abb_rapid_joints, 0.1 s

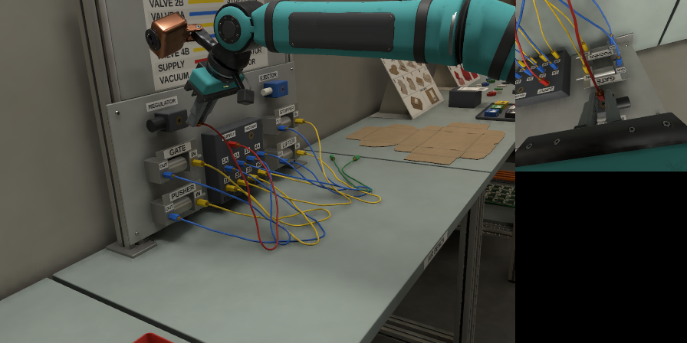R joints -36 10 77 -2 55 4, 734 483 271, 52 34 -78, -55 84 0, 14. Camera -236 702 472, 90 -31 -31, -35 -93 -7
MoveAbsJ [-36.2,9.6,76.7,-2.3,55.3,3.7], vmax, fine, tool0;
g_MoveTo 13.7;

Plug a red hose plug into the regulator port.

MoveAbsJ [-35.7,11.5,74.0,-1.5,56.0,2.5], vmax, fine, tool0;
g_MoveTo 0.0;
